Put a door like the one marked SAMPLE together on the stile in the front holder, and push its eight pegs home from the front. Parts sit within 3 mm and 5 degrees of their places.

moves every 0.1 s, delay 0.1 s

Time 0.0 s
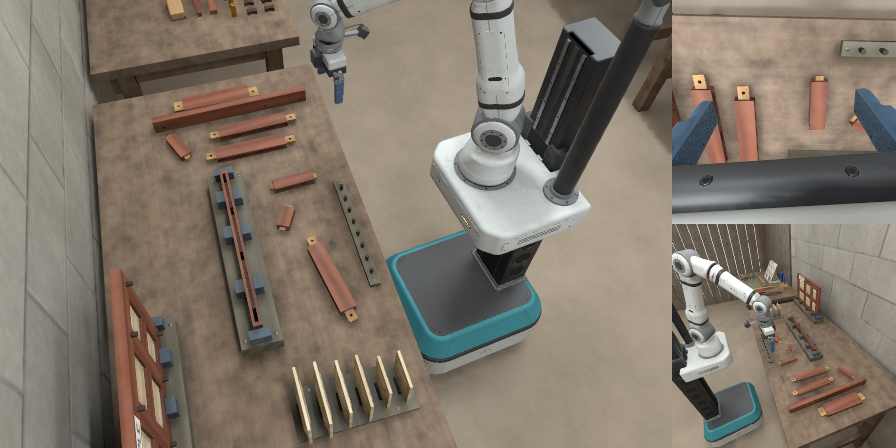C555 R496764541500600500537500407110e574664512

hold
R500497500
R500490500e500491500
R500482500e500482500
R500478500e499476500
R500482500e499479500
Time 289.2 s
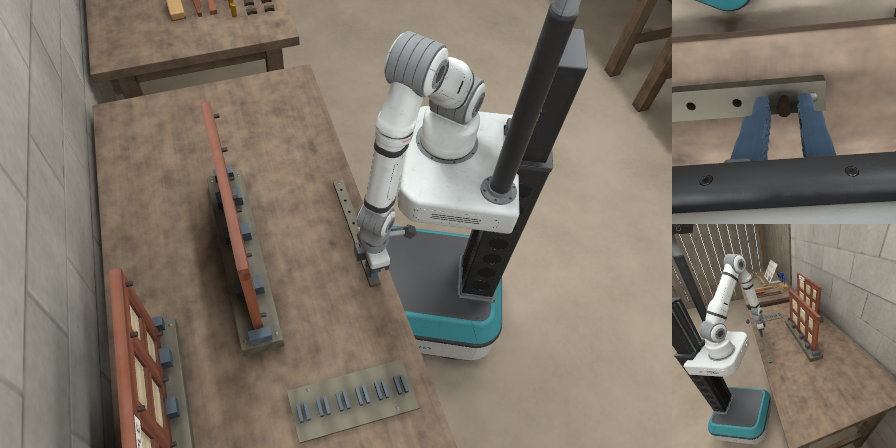C555 R522825437500600500527500404013e537678460

hold
hold
R500498500
R500495500
R500488500
R500481500
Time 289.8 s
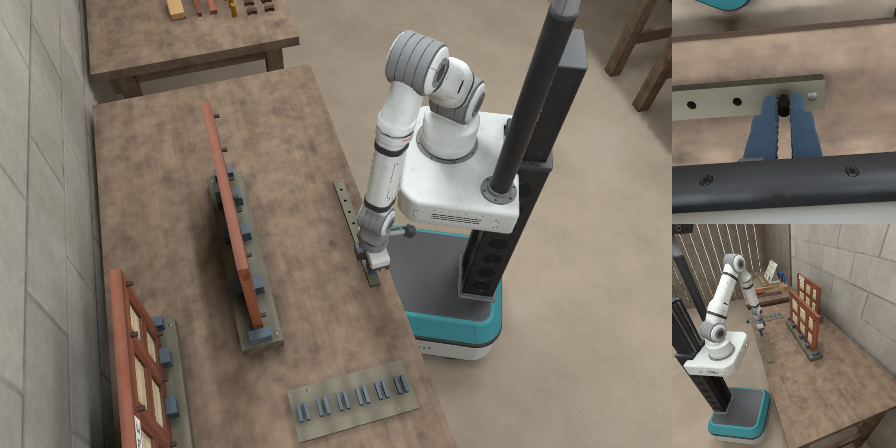C555 R522824437500600500527500404009e538676461

R501478501
R501480501
R500487500
hold
R500499500
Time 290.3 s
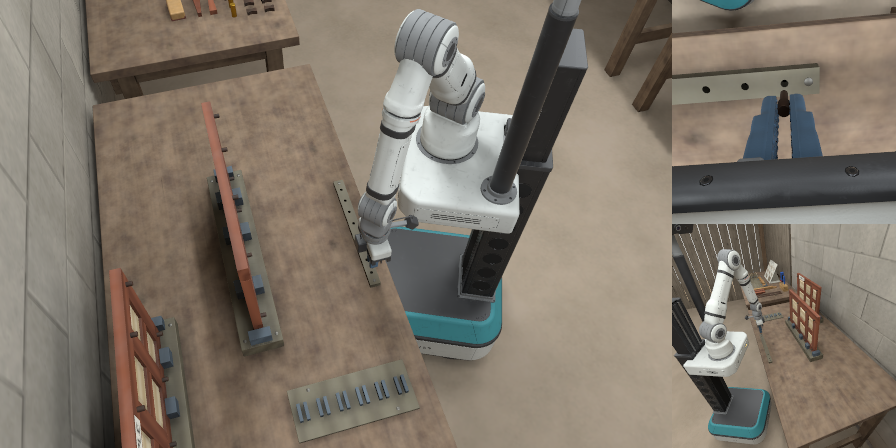C555 R522815437500600500527500404009e541671467

hold
hold
R496496497497500502500
R491491493493501504500
R484483487487501507500
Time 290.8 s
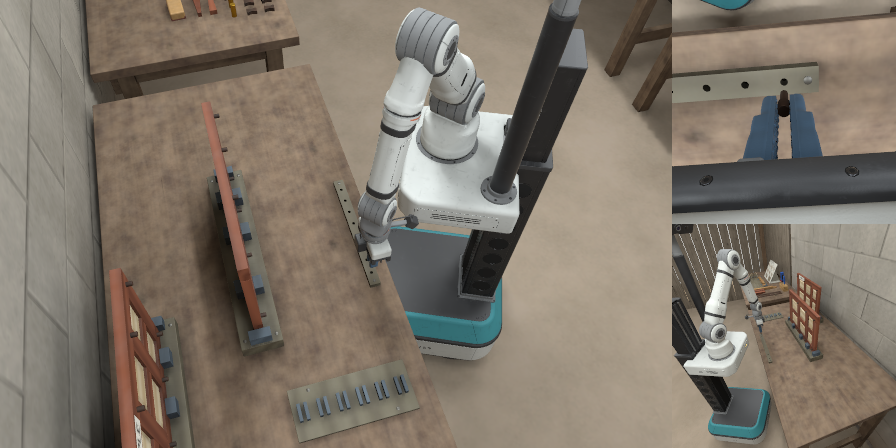C555 R521814436498600497527498404009e542670469

R477476481482501511500
R468468476479500517500
R461461473477499523500
R460459474480499526500
R460460477484500527500
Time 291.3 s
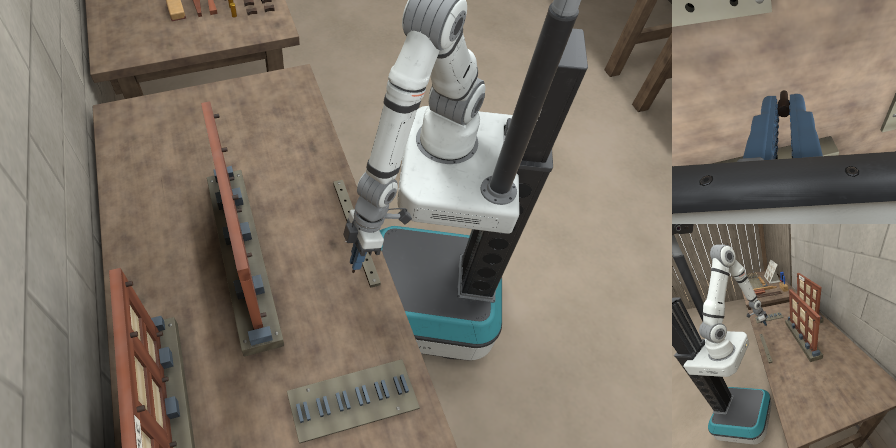C555 R506799425472590465531474409009e547663479

R461462479488501528500
R462462479490502529500
R463461479492503529500
R464461480494503529500
R465461481496505529500
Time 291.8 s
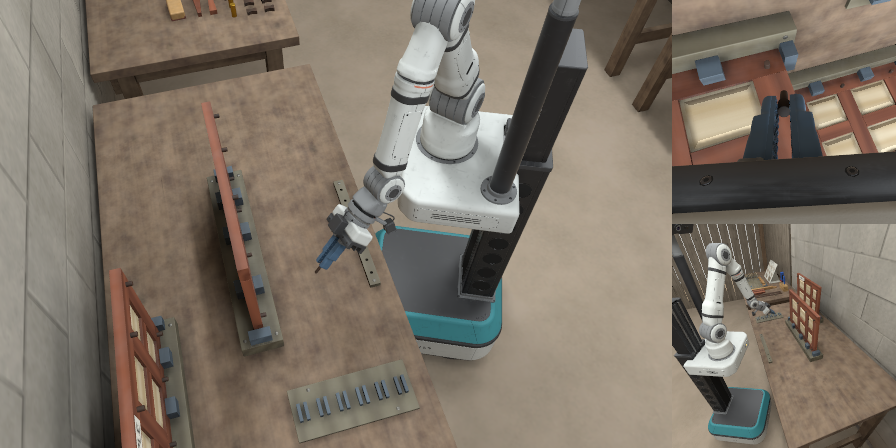C555 R487780415435559453541475412009e549663477

R466461481497507529500
R467462482498509529500
R468464483499510528500
R471467486500511525500
R474471488500511522500
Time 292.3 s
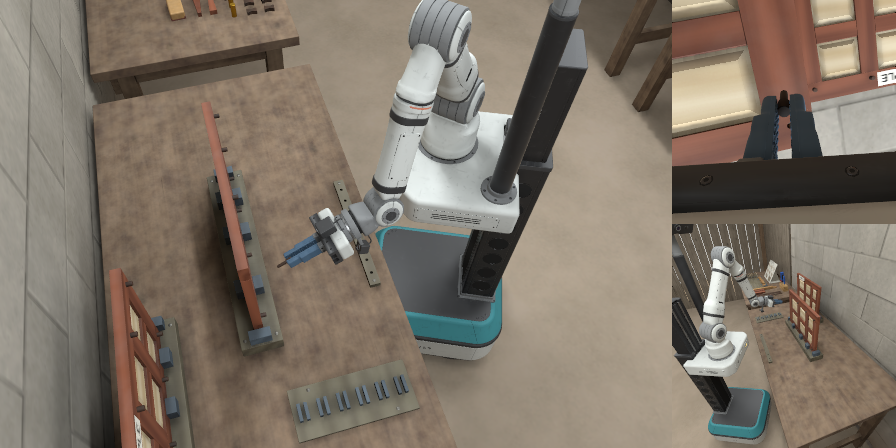C555 R470761407409519462537493407009e546669467

R479480490500509516500
R484489492500506510500
R490495495500503505500
R495499498
hold
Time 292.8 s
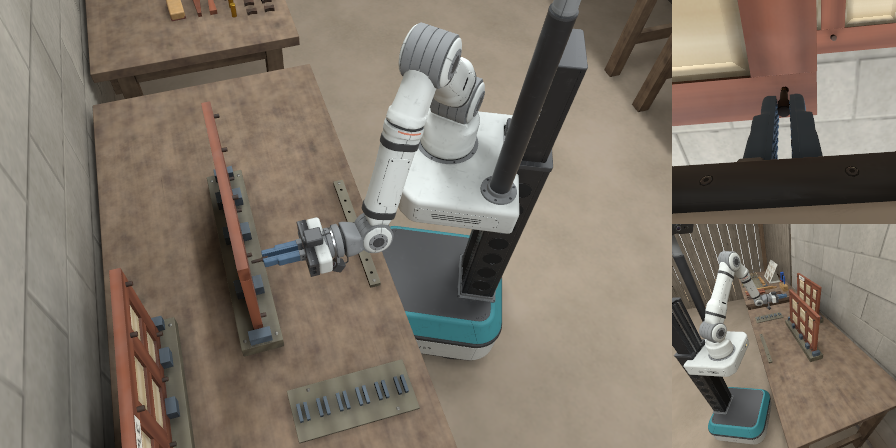C555 R462753403404500474526500404009e542675461

R499501500
hold
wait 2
R500499499
R498498499
R496498499
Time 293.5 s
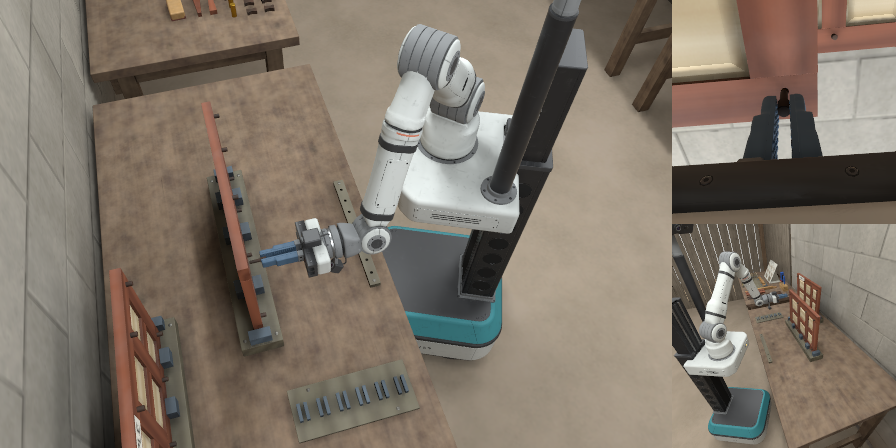C555 R461753403404500473527499404009e542675461

R495499499
R494500499
R494500498
R494500498501500500500
R494500498501500499500
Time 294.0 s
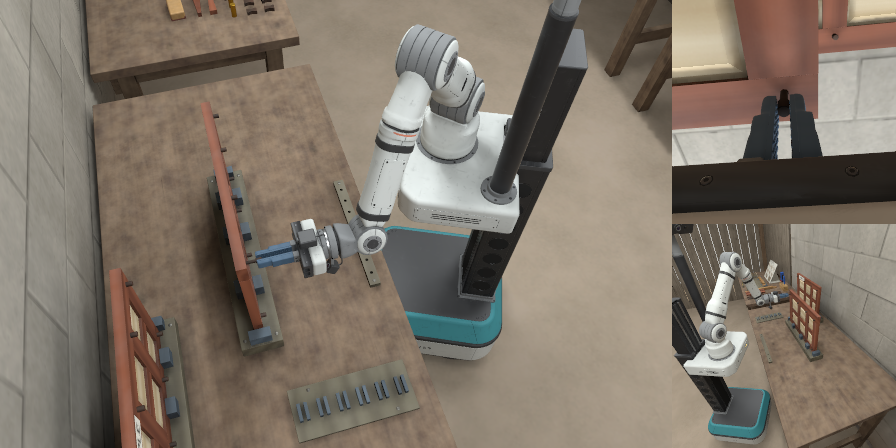C555 R459753402404500473527499404009e541675461

R495500499
R495499499500500499500
R494499499500500499500
R494499498500500498500
R494499498500500498500
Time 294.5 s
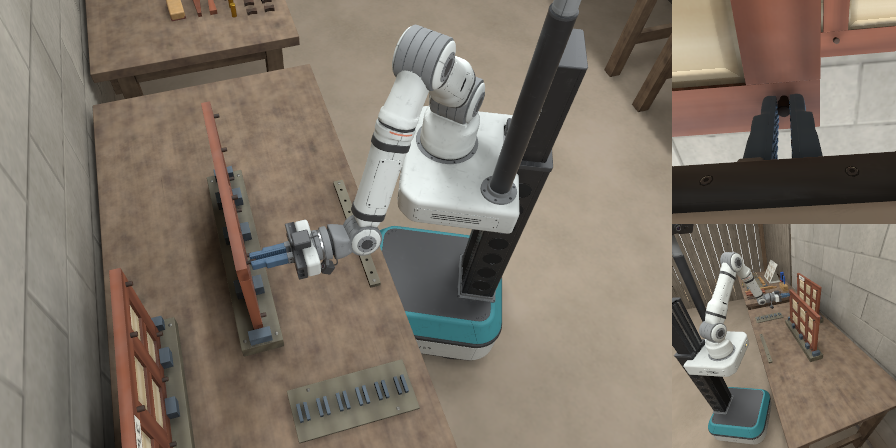C555 R456753401404502473527500404009e540675461

R494500499501500498500
R494500499
R494500499500500499500
R495499499
R496500499
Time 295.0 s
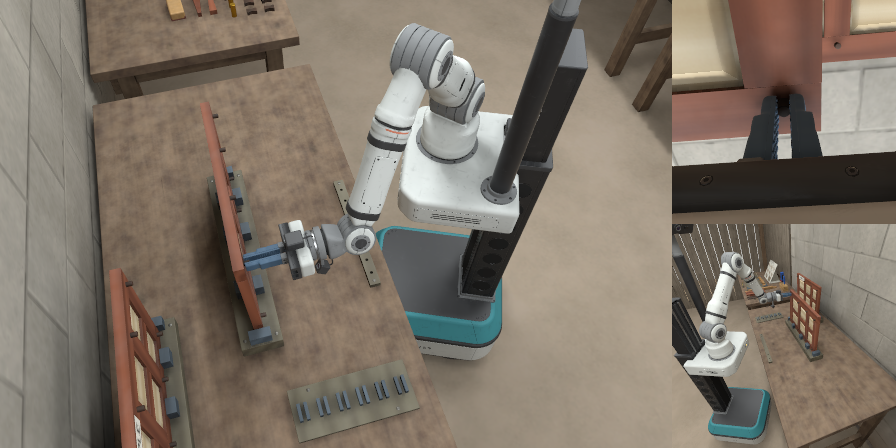C555 R453753400404505473527500404009e539675462

R496500499
R497500499
R496500499
R496500499
R500500500
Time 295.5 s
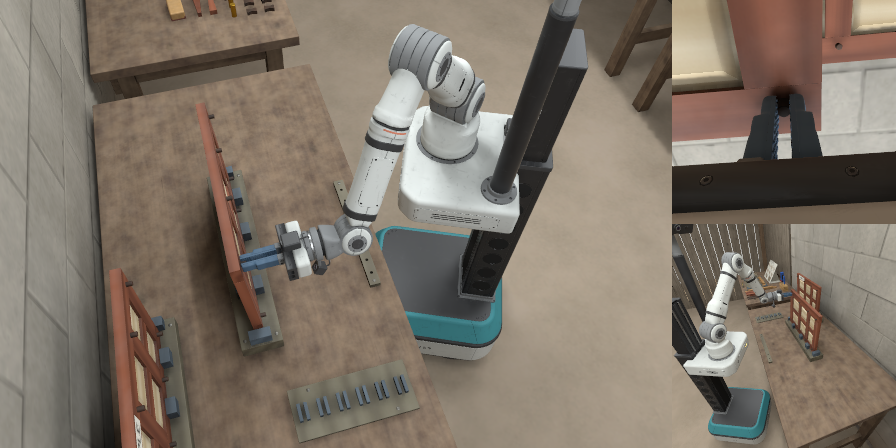C555 R452753400404505473527500404009e538676462

hold
hold
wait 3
R500500500
R502500501500500501500
R504500501500500502500
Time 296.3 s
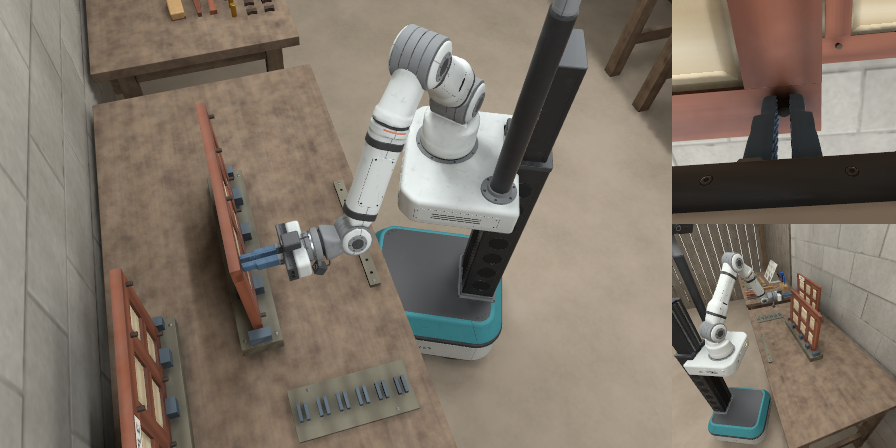C555 R452753400404505473527500404009e538676462

R506500502499500503500
R505499502499500503500
R504500501499500503500
hold
R501500500500500501511
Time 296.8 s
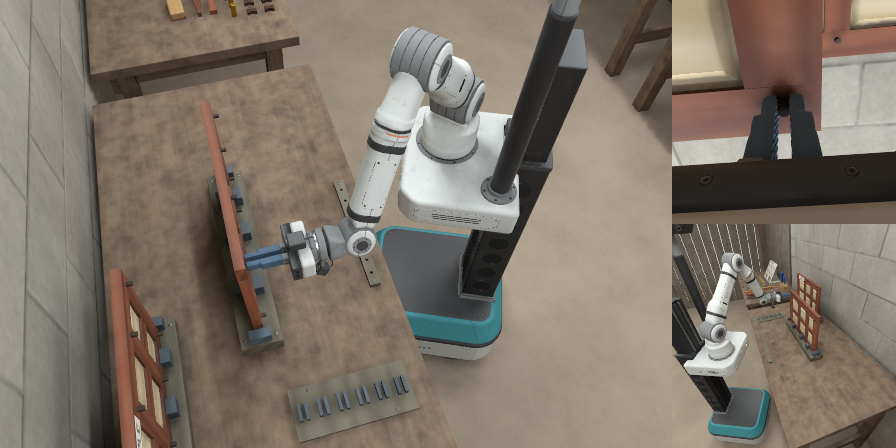C555 R454753401404500473527500404009e539677460

hold
hold
R500500501
R501500501
R505499502
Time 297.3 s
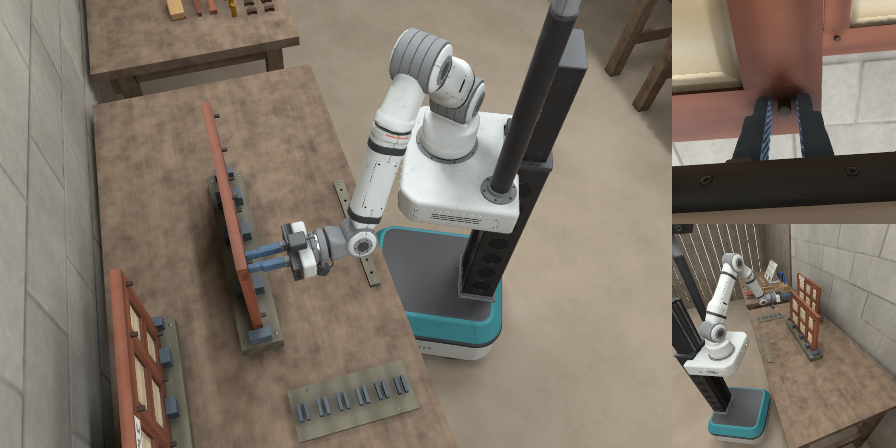C555 R454753401404500473527500404020e539676460

R511498503
R524495506500500499500
R535491509500500498540
R543486512501500497540
R543483512501501497540
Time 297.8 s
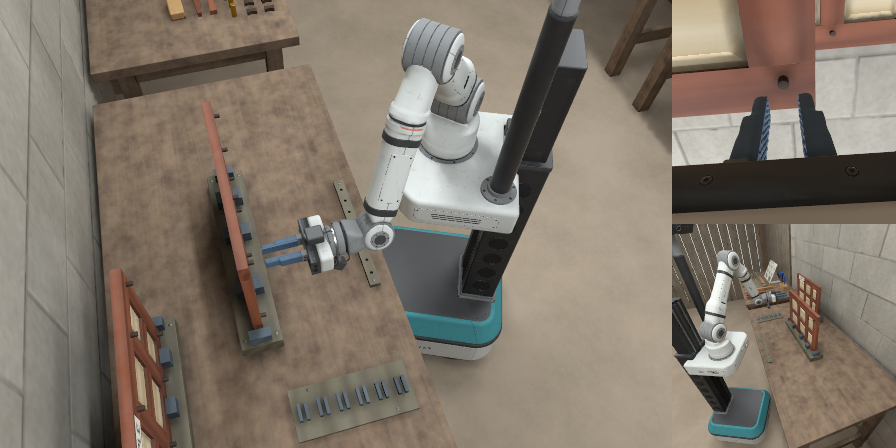C555 R468750404404502473527500404031e547670464

R534486510501501497539
R523490507
R511495503
hold
hold
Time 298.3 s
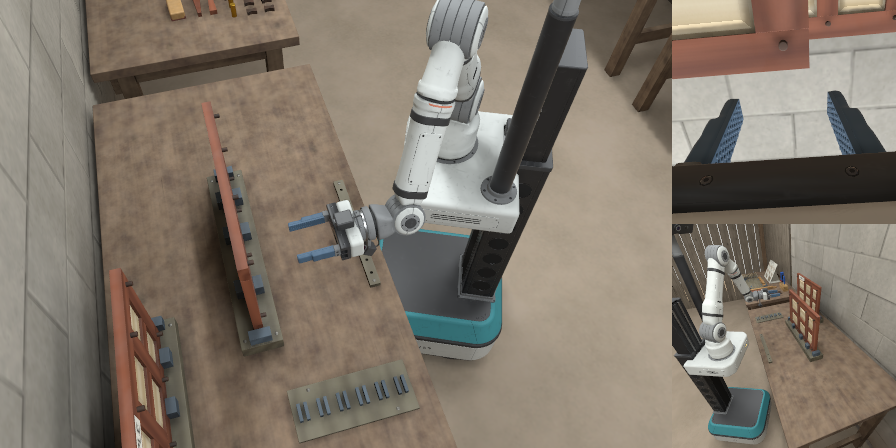C555 R478746407404505474526500403070e554665470

hold
hold
hold
hold
hold
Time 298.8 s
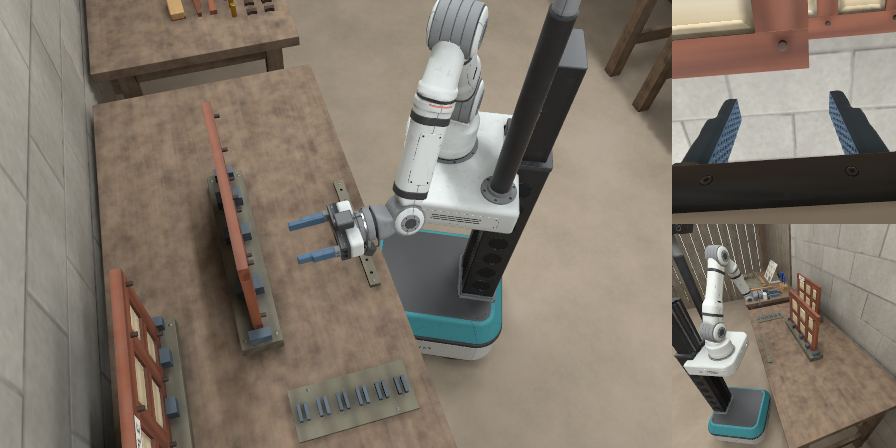C555 R478746407404505474526500403070e554665470

hold
hold
hold
hold
hold
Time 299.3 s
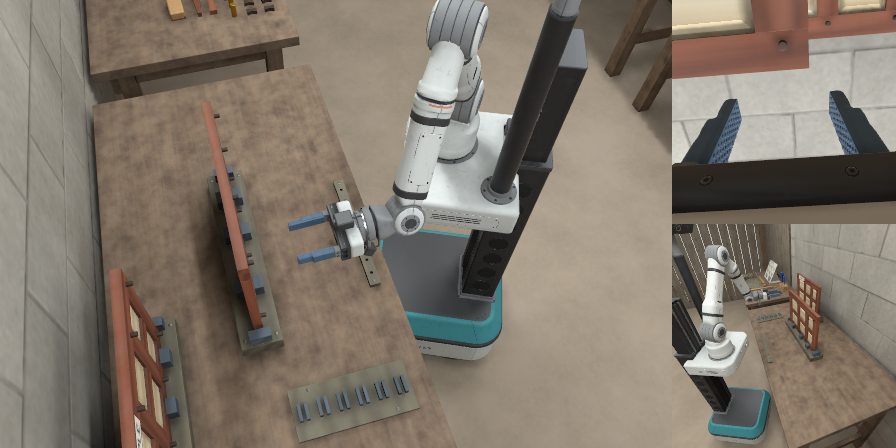C555 R478746407404505474526500403070e554665470

done
